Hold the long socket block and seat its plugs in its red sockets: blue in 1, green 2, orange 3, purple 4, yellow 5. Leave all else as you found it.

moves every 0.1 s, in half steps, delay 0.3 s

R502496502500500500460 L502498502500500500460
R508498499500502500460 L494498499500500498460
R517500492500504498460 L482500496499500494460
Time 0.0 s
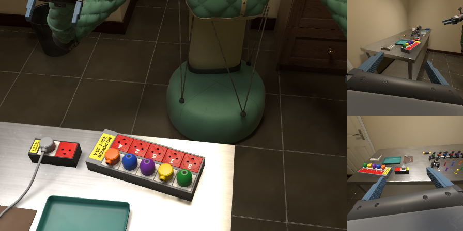C549 R417652463494526404401485502110e385744571 L609662407405510469473527592110e687737517

R534502481502506496460 L461504489501500486460
R551506469504508496460 L440506481502500480477
R570510456504510496460 L417510473502502472500
R583518442505514492460 L401512467503502464500
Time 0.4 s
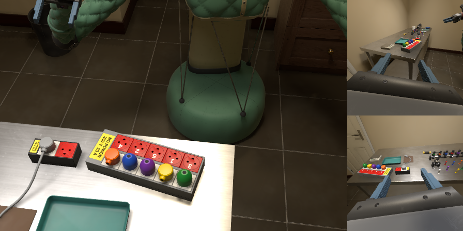C549 R421653460492527404401487505062e385742569 L604663405406515469474528592055e686734515

R589520436505514492478e511468401 L390514464502502460500
R591522434503514494500e534486391 L390516462502504458500
R590524432503512494500e552500387 L388518464504506457500
R586524432503510494500e543488400 L391516466504504457500
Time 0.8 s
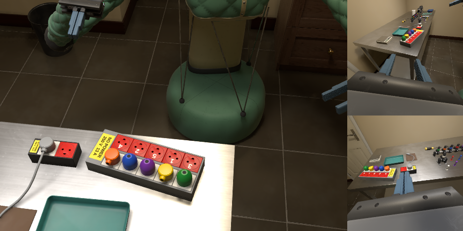C549 R437657448484531406401491514000e384734553 L583667397412539472484532593051e680722500

R579524437501510494500e513458425 L395516467504504457500
R567522444501508494500e493438444 L399516469504506457500
R560522447502506496500e478418454 L401516469504508457500
R556522447502504496500e470402458 L403518468504508457500
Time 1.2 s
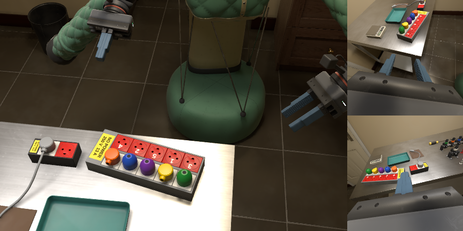C549 R455664432476534409403495524000e391729532 L558672389428565477498531595051e664704483

R552524449502504496500e476400458 L405520468506508457500
R552524447502504498500e486410455 L405520470506508457500
R551526445502502498500e502416450 L407520470508508457500
R551528441502502496500e510424449 L413518472508510459500
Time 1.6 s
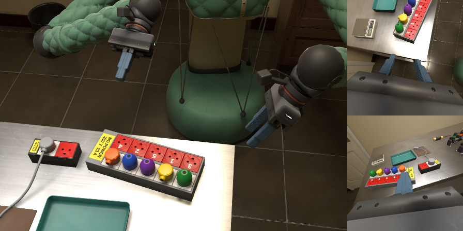C549 R467669420472536411404498529000e386709521 L537677381451586485514525596051e642686470

R553532437e523428444 L415518475508510459500
R553532439500502498500e527442445 L430516478507508465500e349410497
R549530441e533454447 L442512481505508471500e360422504
R542524450502500498500e530468457 L461506487504506478500
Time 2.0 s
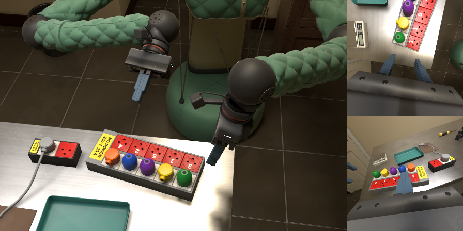C549 R478677407470537412405499532000e388691510 L517682374479598494527511596051e612668464

R529518463e523478470 L473506494503504484500
R522512476e518484478 L484502497501502490500
R515506487e511494487 L490500501501502494500
R507502493 L496498502
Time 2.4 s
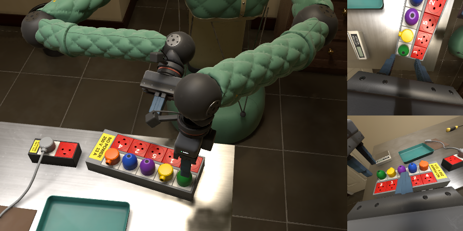C549 R486683397469537412406500533000e392684502 L507685371496600499532502595051e593656465

R504498498500500500500 L498498502
hold
hold
hold
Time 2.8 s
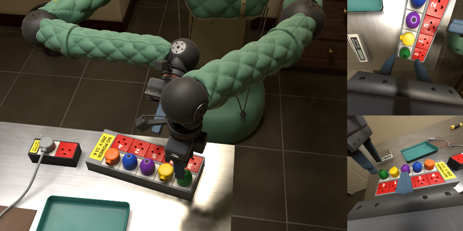C549 R488685393469537412406500533000e395681499 L505685370500600500533500594051e585654467

hold
hold
R504494504
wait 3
R500498496 L502516504
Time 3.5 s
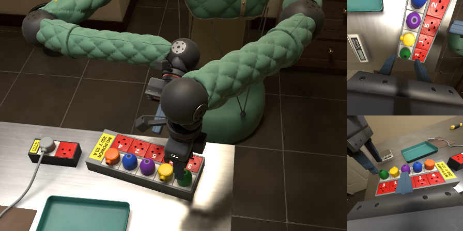C549 R488684393469537412406500533000e395681499 L505685370500600500533500594051e585654467

R499502488 L503536506500498500500
R496508480e506502495 L504546504
R496510476e504496496 L504544504
R496504480e504498496 L502528504
R499504490e504498496 L502512504
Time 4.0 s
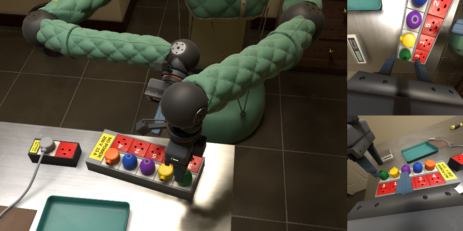C549 R488685391469538413406500533000e395681499 L505691370500600500532500595051e586658466

R500514496e500492498 L503504506
R500528500e496486500 L502500504
R500536502e498478498 L502500504
R502536502e500476496
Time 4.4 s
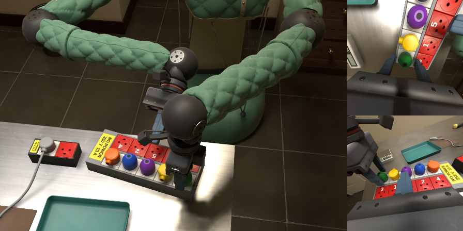C549 R487687387469537412406500533000e395679498 L505697370500600500532500595051e586661466

R502528502e500476496 L502498504
R502522502e503478494
R500524502e505484493
R500528502e505484493 L502498504
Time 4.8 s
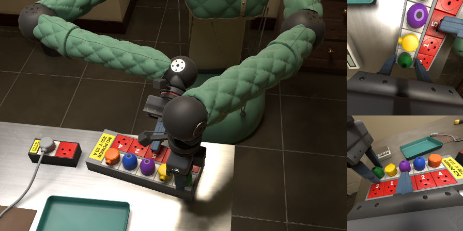C549 R487695387469537412406500533000e395674498 L505698370500600500532500595051e587661466

R500532502e505492493 L502500502500500500460
L500504500500500500460
L500502500500500500460
L502500500500500500460
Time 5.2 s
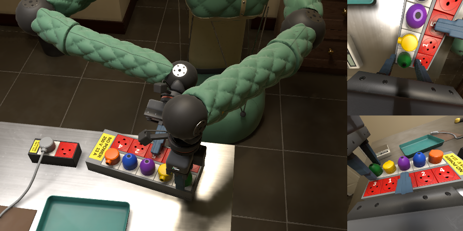C549 R487698388469535411406501533000e395666497 L505697370500600500532500595051e586661466

L502500502500500500490
L502500502500500500490
L502500502500500500490
hold
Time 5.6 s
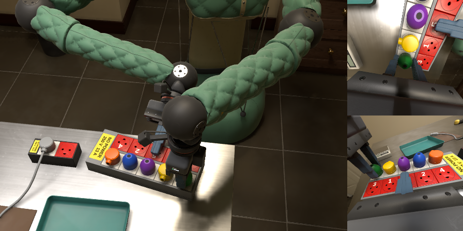C549 R487698387469533411406501533000e395666497 L505698370500600500532500595035e585661467

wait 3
L502490502
L502478502
L502464502
L502446504498504500500
L502430504498518500500
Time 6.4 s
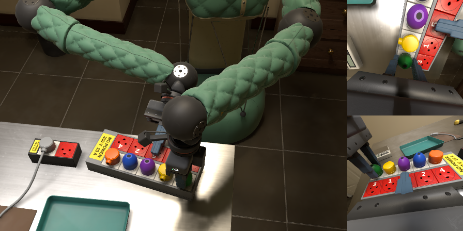C549 R487698387469533411406501533000e395666497 L505698370500600500532500595035e585661467

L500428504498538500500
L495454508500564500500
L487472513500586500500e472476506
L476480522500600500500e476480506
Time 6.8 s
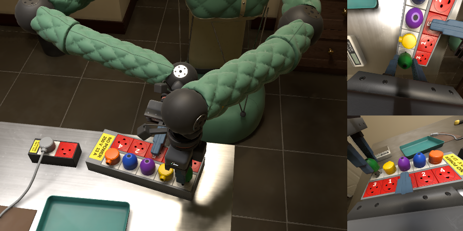C549 R487698387469533411406501533000e395666497 L505690370500600500538500593035e584657467

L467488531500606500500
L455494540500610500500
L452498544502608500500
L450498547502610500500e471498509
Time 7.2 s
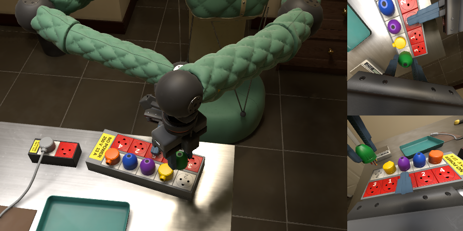C549 R487698387469533411406501533000e395666497 L502683373500600500583500555035e583651467

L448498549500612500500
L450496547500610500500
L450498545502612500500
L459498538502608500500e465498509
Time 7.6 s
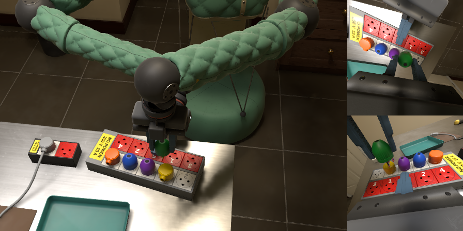C549 R487698387469533411406501533000e395666497 L490682383501600500594499466035e580652468

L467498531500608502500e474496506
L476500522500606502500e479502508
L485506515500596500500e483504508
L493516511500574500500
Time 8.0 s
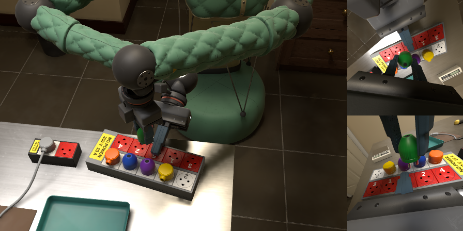C549 R487698387469533411406501533000e395666497 L480682391501600500547500412035e577652469

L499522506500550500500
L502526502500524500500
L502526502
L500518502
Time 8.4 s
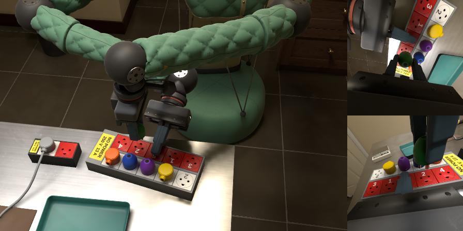C549 R487698387469533411406501533000e395666497 L476685394500600500474500403035e576653469

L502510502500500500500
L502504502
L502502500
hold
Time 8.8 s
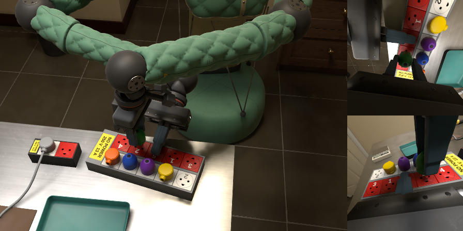C549 R487698387469533411406501533000e395666497 L476690394500600500468500405035e576656469

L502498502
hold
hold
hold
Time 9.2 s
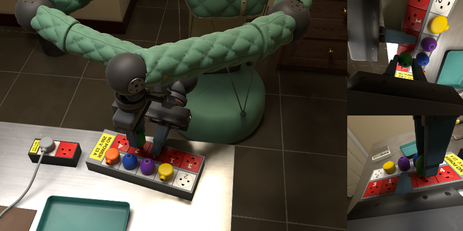C549 R487698387469533411406501533000e395666497 L476691394500600500468500405035e576656469

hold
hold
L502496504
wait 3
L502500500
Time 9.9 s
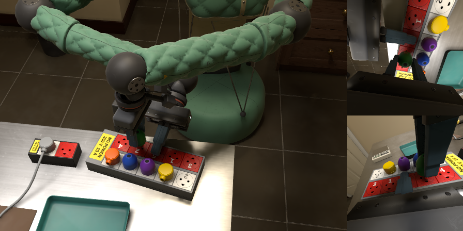C549 R487698387469533411406501533000e395666497 L476691395500600500468500405035e577656469

L500502498
hold
L500500502
L500502502
L502504502
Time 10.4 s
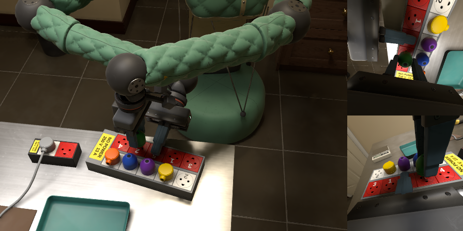C549 R487698387469533411406501533000e395666497 L476691394500600500468500405035e576656469

L502504502
L502506502
L502512502
L502518502
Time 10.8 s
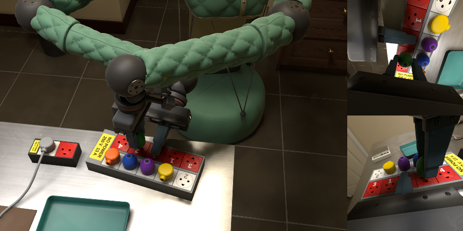C549 R487698387469533411406501533000e395666497 L476692394500600500468500405035e576657469

L502524500
L502530500
L502532500
L502538502
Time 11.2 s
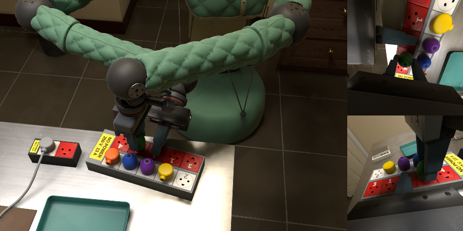C549 R487698387469533411406501533000e395666497 L476695394500600500468500405035e576659469

L502534500
hold
hold
L502508500
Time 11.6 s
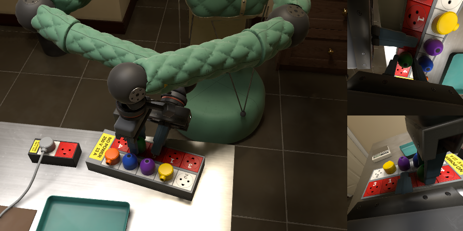C549 R487698387469533411406501533000e395666497 L476698394500600499468500405036e576660469

L502494500
L502490502e490492501
Le488492503
hold
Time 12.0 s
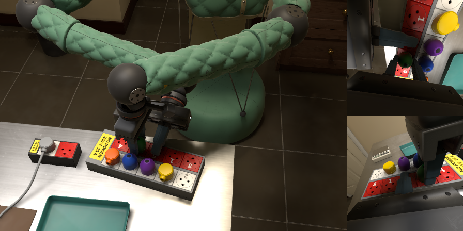C549 R487698387469533411406501533000e395666497 L476698394500600500468500405035e576661469

hold
L502490502500500500510
L502490502500500500508
hold
hold
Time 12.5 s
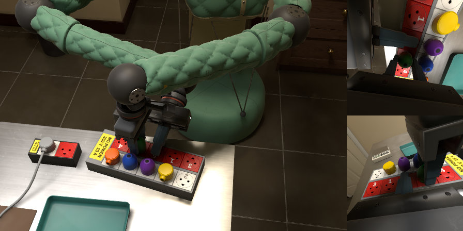C549 R487698387469533411406501533000e395666497 L476698394500600500468500405035e577660468

hold
L502490500
L502476500
L500460502
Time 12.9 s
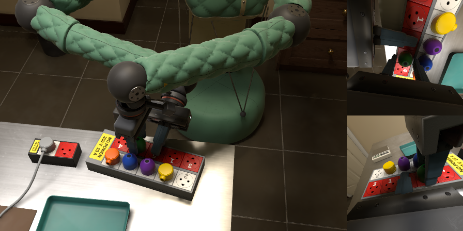C549 R487698387469533411406501533000e395666497 L476697394500600500468500405043e577659468

L500454502
L499466492500500502500
L496480480500500504500
L491488465501500506500
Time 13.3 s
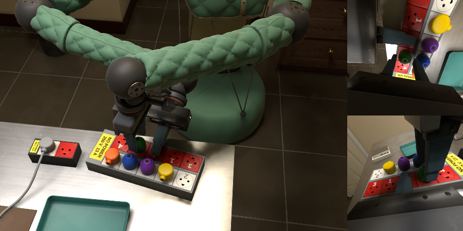C549 R487698387469533411406501533000e395666497 L476691394500600500468500405043e575655469

L486490453503500508500
L488500459503500506500
L492508473500500504500
L495508486498502504500e446474523
